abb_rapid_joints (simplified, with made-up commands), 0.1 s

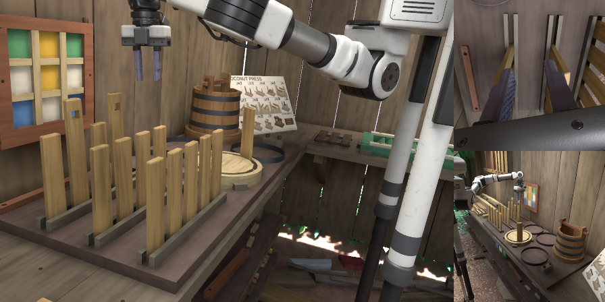R joints -53 104 81 90 72 102 38, 756 52 323, -8 -2 -100, -98 -20 8, 33. Torso joints 687. Base. Camera 277 889 430, 28 -92 -29, -94 -32 10
MoveAbsJ [-52.6,104.1,80.8,89.9,72.0,101.9,38.0], v10, fine, tool0;
g_MoveTo 33.1;
Set_torso [687.2];
Set_base [0.0,0.0,0.0];

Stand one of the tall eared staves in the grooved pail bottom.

MoveAbsJ [-51.2,104.6,82.3,80.2,74.1,103.8,54.3], v400, fine, tool0;
Set_base [-0.1,0.0,0.0];
